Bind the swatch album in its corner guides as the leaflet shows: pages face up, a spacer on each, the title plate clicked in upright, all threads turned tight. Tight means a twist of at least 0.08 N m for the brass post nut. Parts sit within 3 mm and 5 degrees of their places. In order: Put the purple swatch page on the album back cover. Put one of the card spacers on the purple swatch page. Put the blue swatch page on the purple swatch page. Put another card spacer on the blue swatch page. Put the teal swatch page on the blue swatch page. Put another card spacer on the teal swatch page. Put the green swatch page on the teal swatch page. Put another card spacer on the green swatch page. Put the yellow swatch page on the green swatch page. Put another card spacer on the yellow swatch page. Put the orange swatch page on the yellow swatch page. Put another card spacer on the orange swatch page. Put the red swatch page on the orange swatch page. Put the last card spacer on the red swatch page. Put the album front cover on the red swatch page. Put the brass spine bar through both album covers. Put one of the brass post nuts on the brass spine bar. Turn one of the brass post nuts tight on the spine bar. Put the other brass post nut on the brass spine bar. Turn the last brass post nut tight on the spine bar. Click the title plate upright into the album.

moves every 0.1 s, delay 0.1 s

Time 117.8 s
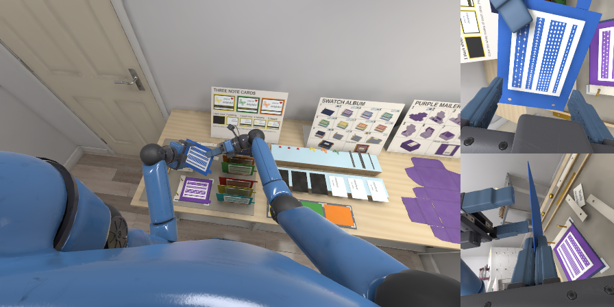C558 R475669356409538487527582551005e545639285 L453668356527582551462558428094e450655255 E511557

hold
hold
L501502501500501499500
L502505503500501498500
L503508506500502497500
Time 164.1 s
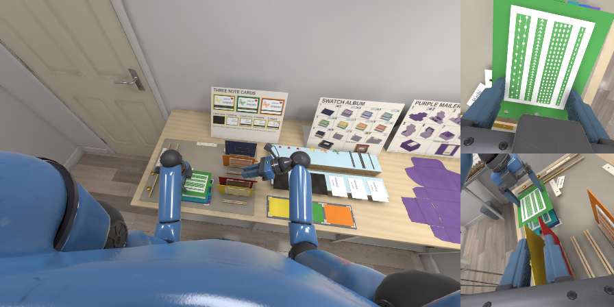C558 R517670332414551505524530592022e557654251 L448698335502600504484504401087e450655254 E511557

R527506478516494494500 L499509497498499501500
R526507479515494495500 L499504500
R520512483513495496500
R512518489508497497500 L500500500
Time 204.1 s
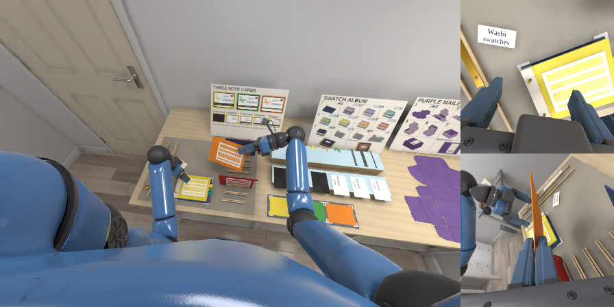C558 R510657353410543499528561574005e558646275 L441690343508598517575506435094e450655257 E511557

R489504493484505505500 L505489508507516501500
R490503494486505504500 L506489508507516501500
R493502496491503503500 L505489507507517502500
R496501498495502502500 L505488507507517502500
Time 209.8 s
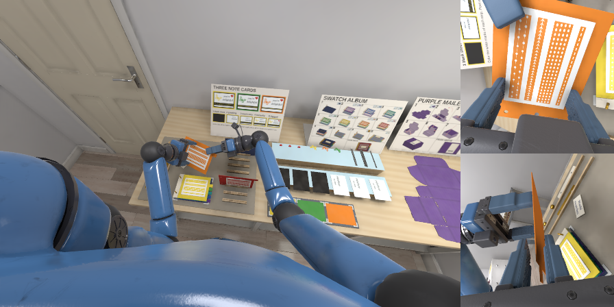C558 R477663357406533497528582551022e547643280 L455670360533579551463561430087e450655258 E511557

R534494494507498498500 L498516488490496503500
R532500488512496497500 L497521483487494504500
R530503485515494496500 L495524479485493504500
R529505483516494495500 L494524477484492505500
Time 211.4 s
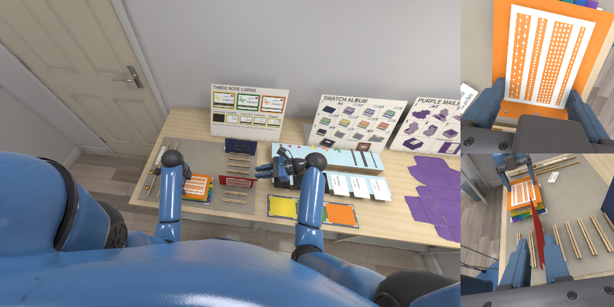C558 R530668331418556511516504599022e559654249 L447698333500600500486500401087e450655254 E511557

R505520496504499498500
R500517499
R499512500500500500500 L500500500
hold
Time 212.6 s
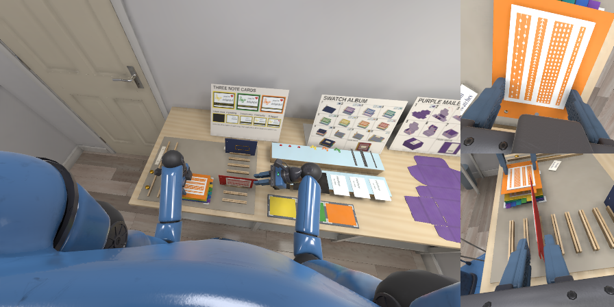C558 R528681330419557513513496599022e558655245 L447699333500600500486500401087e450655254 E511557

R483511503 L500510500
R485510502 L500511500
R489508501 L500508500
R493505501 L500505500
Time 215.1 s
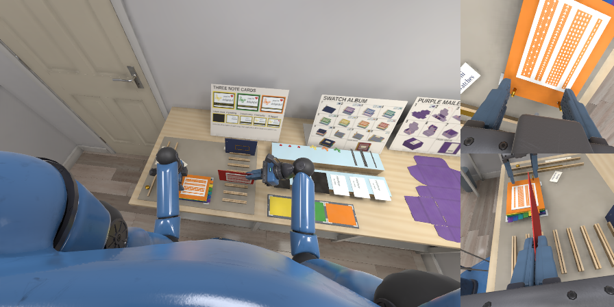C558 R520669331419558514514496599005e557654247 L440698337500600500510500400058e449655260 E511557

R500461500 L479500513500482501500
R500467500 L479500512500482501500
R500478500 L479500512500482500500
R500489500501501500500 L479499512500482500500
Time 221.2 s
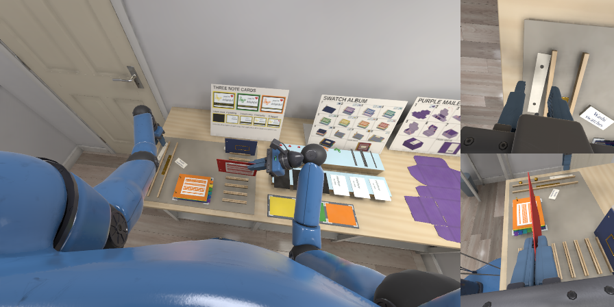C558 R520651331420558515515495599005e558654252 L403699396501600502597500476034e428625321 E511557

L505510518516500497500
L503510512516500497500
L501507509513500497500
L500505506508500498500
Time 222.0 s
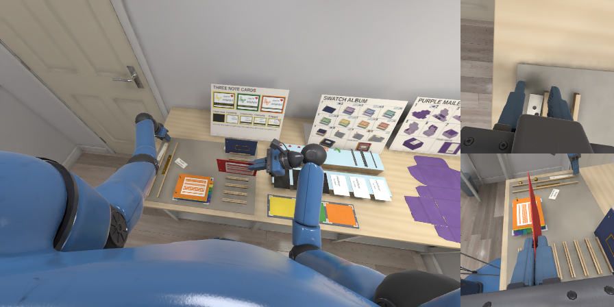C558 R520651331420558515515495599005e558654252 L406705407507596529597500477034e428628318 E511557

hold
hold
L499500500500500500466
hold
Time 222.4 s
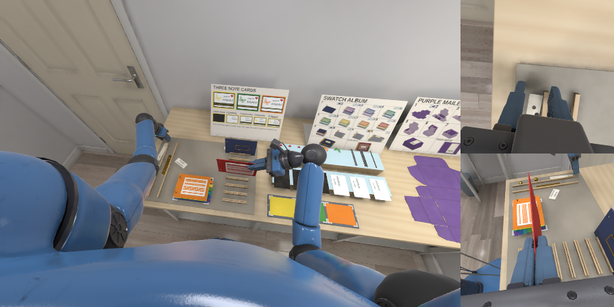C558 R520651331420558515515495599005e558654252 L406705407507596529597500477034e428628318 E511557

L500500500
hold
hold
hold
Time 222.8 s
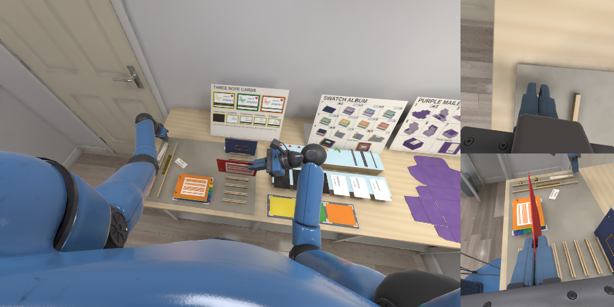C558 R520651331420558515515495599005e558654252 L406705408507596529597500477000e428628318 E511557

hold
L500500501
hold
L500500501
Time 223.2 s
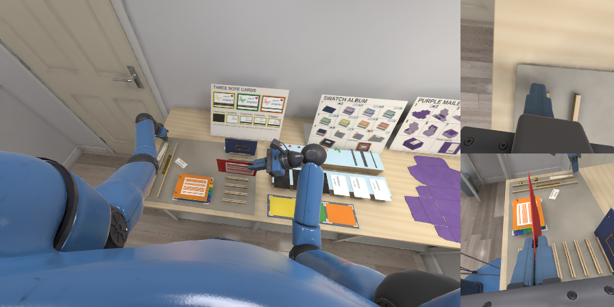C558 R520651331420558515515495599005e558654252 L406705408507596529597500477000e428628318 E511557

L500501501
L500502502
L500503502
L500506501
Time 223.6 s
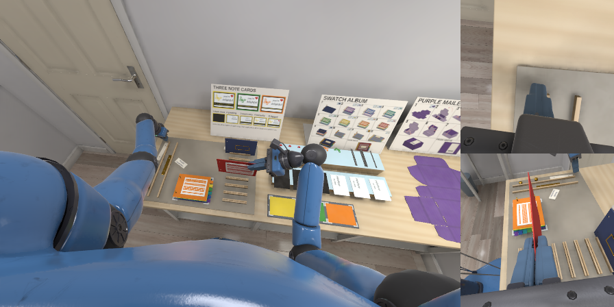C558 R520651331420558515515495599005e558654252 L406706409507596529597500477000e428627319 E511557

L500510501
L500509500
L500505498
L499503493
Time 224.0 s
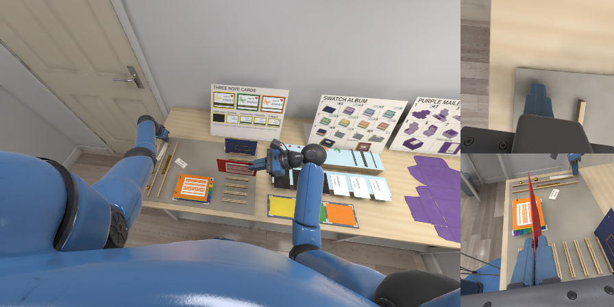C558 R520651331420558515515495599005e558654252 L406709409507596529597500477000e427623322 E511557

L497501488
L496501483
L496500481
L497498486
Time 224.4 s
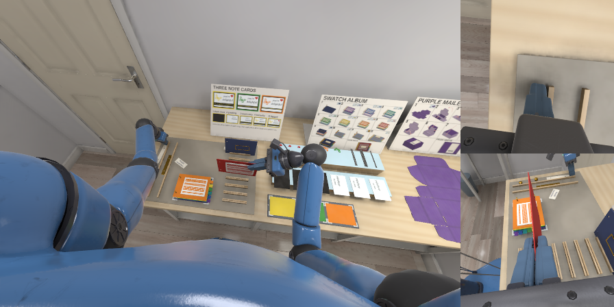C558 R520651331420558515514495599005e558654252 L405710402507595529597500477000e428632313 E511557

L498495492
L499491496
L499489494498500501528
L497490485496499501500
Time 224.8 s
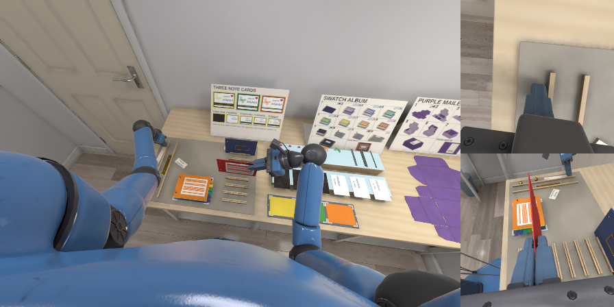C558 R520651331420558515514495599005e558654252 L404706399506596528597500477000e429635309 E511557

L495494475493499501500
L493498469491500502500
L493500467491501502500
L493501466491500502500
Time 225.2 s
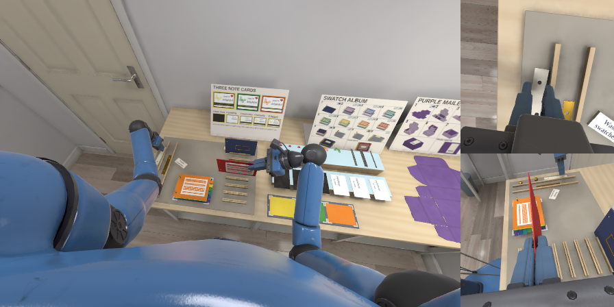C558 R520651331420558515514495599005e558654252 L401705386504599517597500477028e430640303 E511557

L493502466491500502500
L493501467491500502500
L493500471492500502500
L495501480494500501500
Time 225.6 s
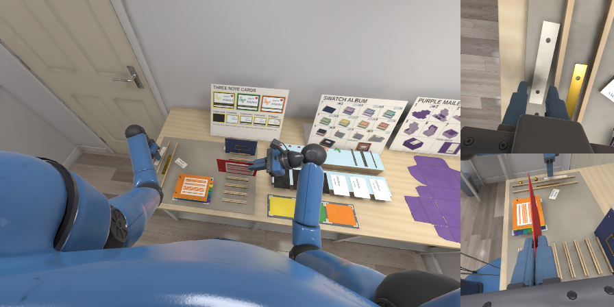C558 R520651331420558515514495599005e558654252 L398705372500600504597500477028e431644297 E511557

L498501489496500500500
L499500495
hold
hold
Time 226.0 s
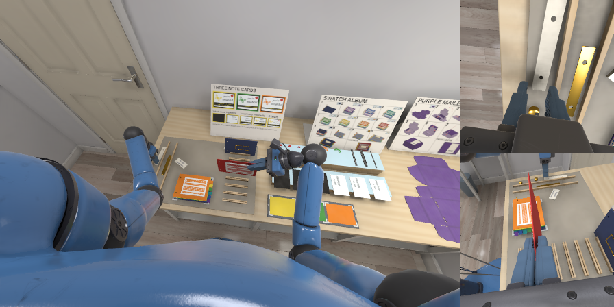C558 R520651331420558515515495599005e558654252 L397706369500600500597500477028e431644296 E511557

hold
L500494500
L501488502
L503484510
L505483519500500500506
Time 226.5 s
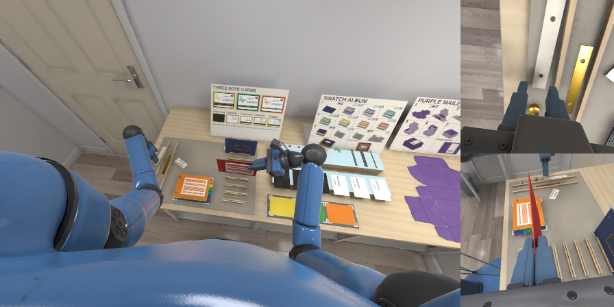C558 R520651331420558515515495599005e558654252 L398702370500600500597500477028e431643298 E511557

L508489532
L511497544500499500500
L511502547502499500500
L510506543504500500500
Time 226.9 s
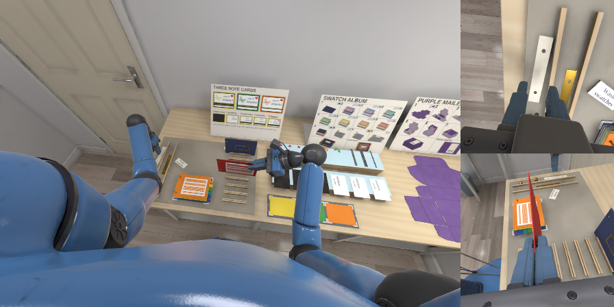C557 R520651331420558515515495599005e558654252 L401699383500600500598500478034e430636309 E511557

L509511534507500499500
L506513525510499498500
L503511515509499498500
L501507507506500499500
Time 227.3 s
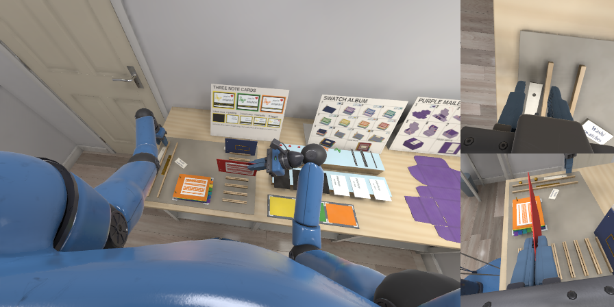C558 R520651331420558515515495599005e558654252 L405703398502600509598500479034e429627319 E511557

hold
hold
L500500500
hold
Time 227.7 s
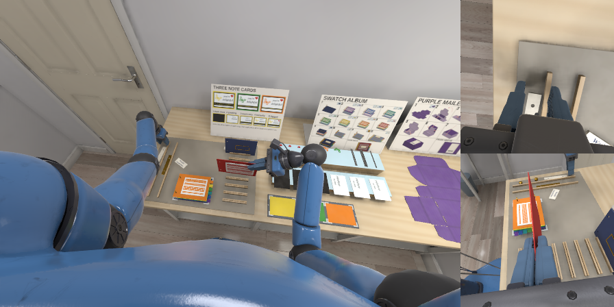C558 R520651331420558515515495599005e558654252 L405705400503599514598500479034e429628318 E511557

L500500500500500500466
hold
hold
hold
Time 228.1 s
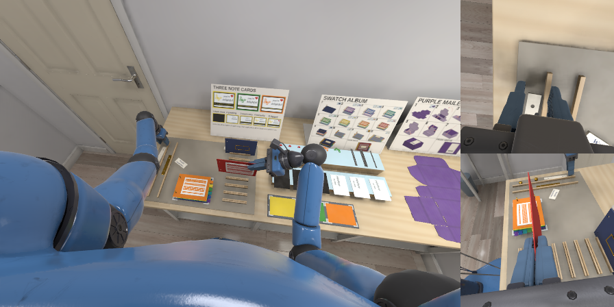C558 R520651331420558515515495599005e558654252 L405705400503599514598500479034e429627319 E511557

hold
hold
hold
hold
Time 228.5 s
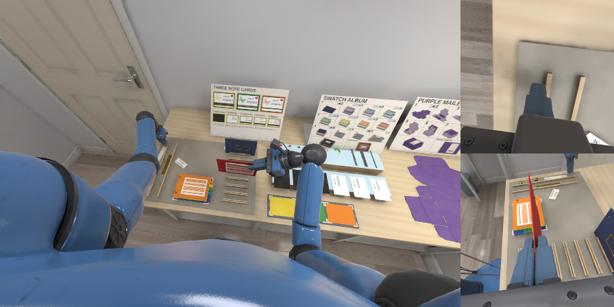C558 R520651331420558515515495599005e558654252 L405705400503599514598500479000e429627319 E511557

L500500500
hold
L500501501
hold
L501501501
L501502501
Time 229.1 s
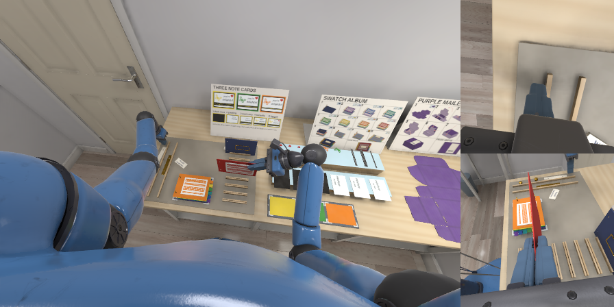C558 R520651331420558515515495599005e558654252 L405706401503599514598500479000e429627319 E511557

L500503501
L500506501
L500510500
L500509499
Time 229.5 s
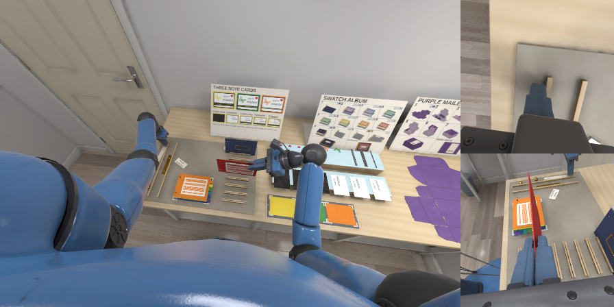C558 R520651331420558515515495599005e558654252 L405708401503599514598500479000e428625321 E511557

L499506499
L499503496
L499500494
L499500492
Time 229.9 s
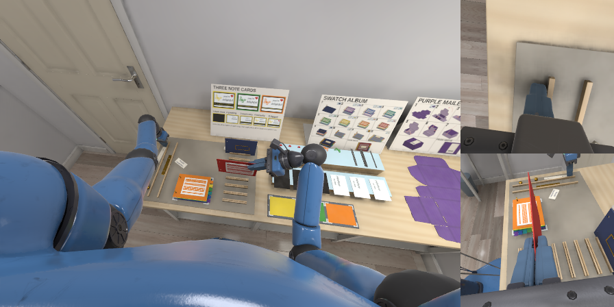C558 R520651331420558515515495599005e558654252 L405710400503599514598500479000e428625321 E511557

L499500492
L499498494500500499500
L499495498
L499491498500500500500
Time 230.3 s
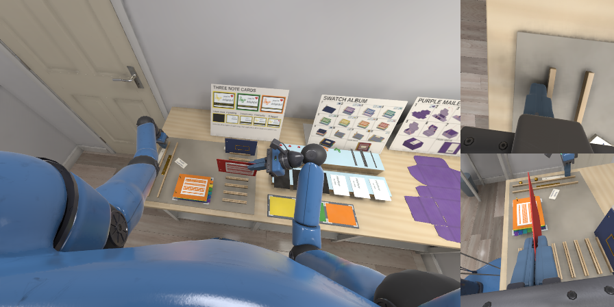C558 R520651331420558515514495599005e558654252 L405710398504599515598500479000e428629317 E511557

L499488495499500501528
L497490485498500501500
L495493476497500500500
L493498470496500500500
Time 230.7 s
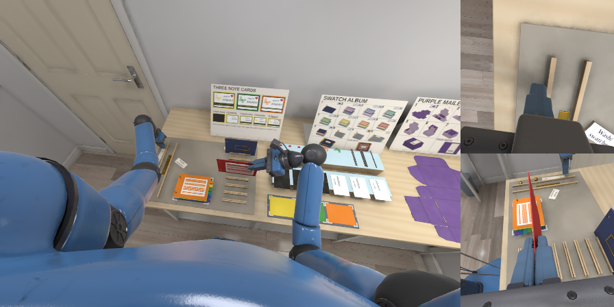C558 R520651331420558515514495599005e558654252 L404705393503599513598500479000e429633313 E511557

L493500468496500501500
L493501467496500501500
L492501467495500501500
L493501467495500501500
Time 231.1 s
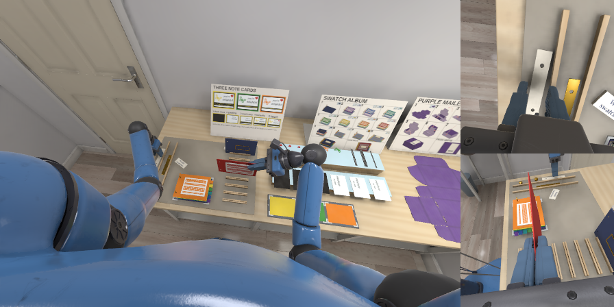C558 R520651331420558515514495599005e558654252 L400705379501600507598500479028e431640303 E511557

L493500469496500501500
L494500476497500501500
L496500484497500500500
L499501491
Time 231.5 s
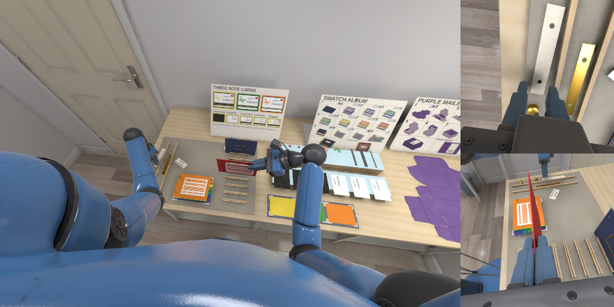C558 R520651331420558515514495599005e558654252 L397705367500600501598500479028e432645295 E511557

hold
L500500500
hold
hold
L500501499
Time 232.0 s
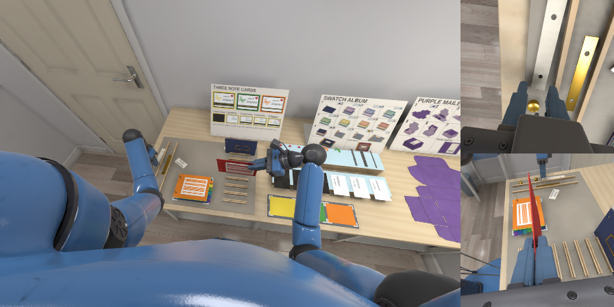C558 R520651331420558515515495599005e558654252 L397706365500600500598500479028e432645293 E511557

L500504499
L500507498
L500509498500500501500
L500509499
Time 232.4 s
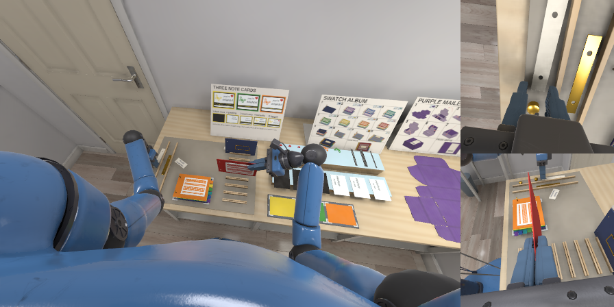C558 R520651331420558515515495599005e558654252 L397708365500600500598500479028e432646293 E511557

L500508500
L500505500
L500502500
hold
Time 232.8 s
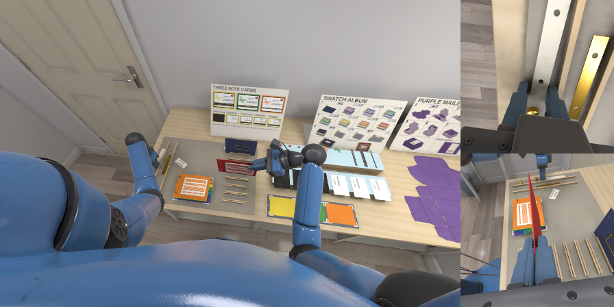C558 R520651331420558515515495599005e558654252 L397711365500600500598500479028e432646293 E511557

hold
L500500500500500500472
hold
hold
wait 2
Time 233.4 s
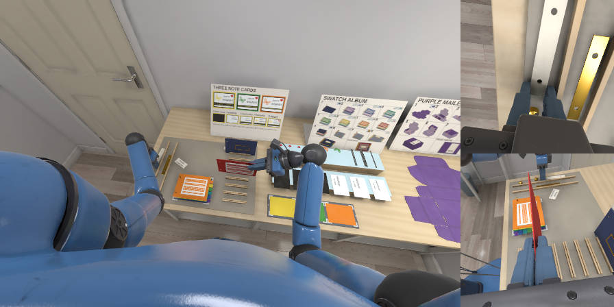C558 R520651331420558515515495599005e558654252 L397711365500600500598500479021e432646293 E511557

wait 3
L500497499
L501493499
L503485496
L507477491
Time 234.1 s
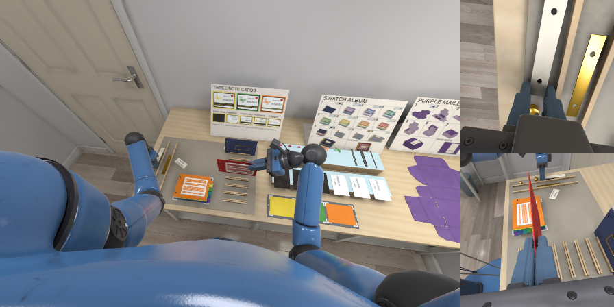C558 R520651331420558515514495599005e558654252 L397709364500600500598500479021e432646293 E511557

L513474484
L519474477500499499500
L525482470
L530492464499498500500
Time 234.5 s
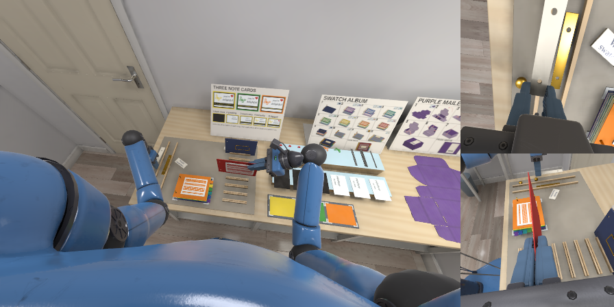C558 R520651331420558515514495599005e558654252 L405697354500600501598500480021e438651282 E511557

L533498461499498500500
L534499459500498499500
L534500458500498499500
L534500459499498500500
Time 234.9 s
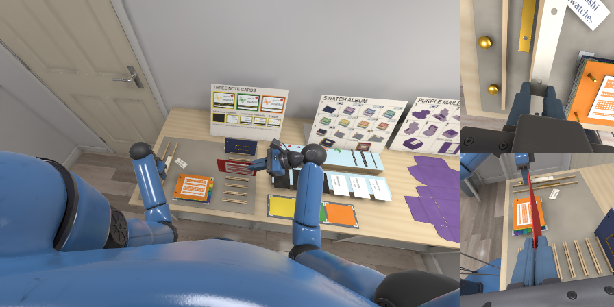C558 R520651331420558515514495599005e558654252 L418696339500600501598500483021e445654268 E511557

L533501461499498500500
L530502465500498499500
L521503474
L512503484
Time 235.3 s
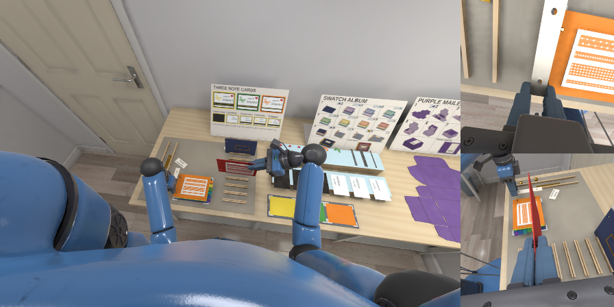C558 R520651331420557515514495599005e558654252 L432697322500600501599500485021e452655249 E511557

L506502493
hold
L500501500499499500500
hold
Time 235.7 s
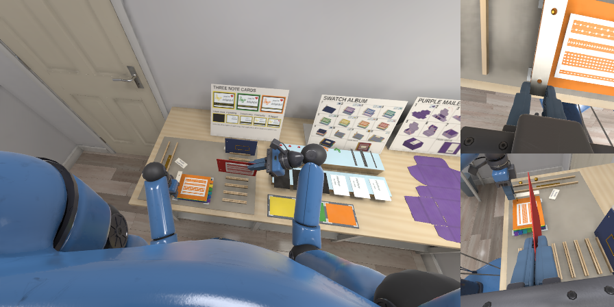C558 R520651331420558515515495599005e558654252 L434698319500600500599500486021e453654244 E511557

L500500500500500500500
hold
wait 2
L500501499
L501503499
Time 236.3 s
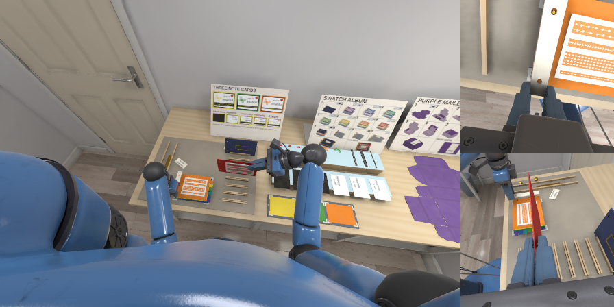C558 R520651331420558515515495599005e558654252 L434698319500600500599500486021e453654244 E511557

L501504499501501500500
L500506499
L500507500
L500509500
